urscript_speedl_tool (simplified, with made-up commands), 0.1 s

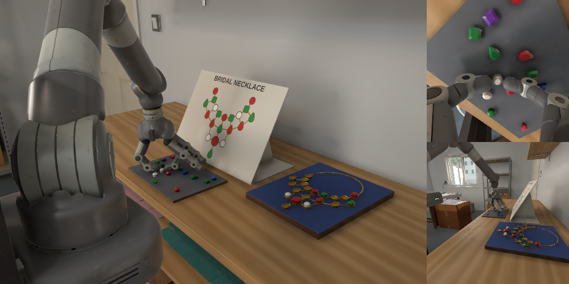R -175 509 1087, 7 100 -1, 100 -7 -7, 15, tips 0 -20 158, 30 125 157, 0 18 160, -30 124 157. Camera 1324, -1 36 93, 100 3 0

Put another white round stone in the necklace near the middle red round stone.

speedl(in_tool([0.000, 0.000, 0.000, 0.00, 0.00, 0.00]), a=5)
rq_move(245)
set_thumb([0.000, 0.023, 0.000])
set_index([0.000, 0.000, 0.000])
set_middle([0.000, -0.027, -0.001])
set_ring([0.000, 0.000, 0.000])
